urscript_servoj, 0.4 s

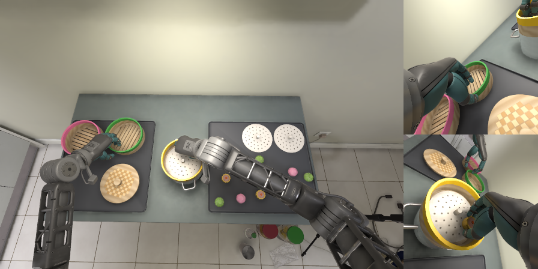R joints 26 22 -62 106 26 -60 -8, 422 49 107, 19 -8 -98, 36 93 0, 35, tips 15 20 125, 24 71 126, 6 71 126, -10 42 56. L joints -19 19 14 112 45 -56 -32, 436 346 86, 13 -5 -99, -93 35 -14, 34, tips 15 -22 124, 21 -71 125, 4 -71 125, -12 -72 122. Torso joints 479. Base. Head 0 69. Camera 216 0 817, 36 0 -93, 0 -100 0
servoj([0.4549, 0.3895, -1.0802, 1.8426, 0.4589, -1.0418, -0.1349]) # right
rq_move(161) # right
set_thumb([0.015, 0.020, 0.125]) # right
set_index([0.024, 0.071, 0.126]) # right
set_middle([0.006, 0.071, 0.126]) # right
set_ring([-0.010, 0.042, 0.056]) # right
servoj([-0.3327, 0.3355, 0.2464, 1.9473, 0.7797, -0.9752, -0.5527]) # left
rq_move(165) # left
set_thumb([0.015, -0.022, 0.124]) # left
set_index([0.021, -0.071, 0.125]) # left
set_middle([0.004, -0.071, 0.125]) # left
set_ring([-0.012, -0.072, 0.122]) # left
set_torso([0.479])
set_base([0.000, 0.000, 0.0000])
set_head([0.0004, 1.2000])

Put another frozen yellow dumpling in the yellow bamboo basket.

servoj([0.4987, 0.4156, -1.0462, 1.9529, 0.5209, -1.1480, -0.1297]) # right
rq_move(113) # right
set_thumb([0.015, 0.012, 0.125]) # right
set_index([0.024, 0.081, 0.126]) # right
set_middle([0.006, 0.081, 0.126]) # right
set_ring([-0.010, 0.041, 0.064]) # right
set_middle([0.004, -0.070, 0.125]) # left
